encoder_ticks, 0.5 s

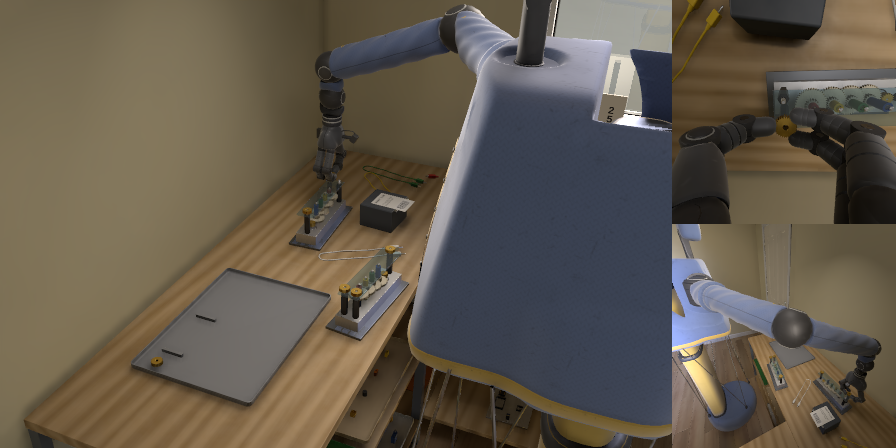R joints 89 68 -114 66 -66 9 4, 704 -830 125, 0 0 -100, 7 100 0, 14, tips 0 -20 159, 15 16 160, -15 17 159. Torso joints 848. Base. Camera -69 1045 1127, 32 -80 -50, -93 -38 1
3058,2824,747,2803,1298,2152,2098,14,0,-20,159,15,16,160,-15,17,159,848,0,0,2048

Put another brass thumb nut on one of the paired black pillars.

3054,2815,747,2787,1299,2158,2094,0,0,-16,157,15,13,159,-15,12,157,848,0,0,2048
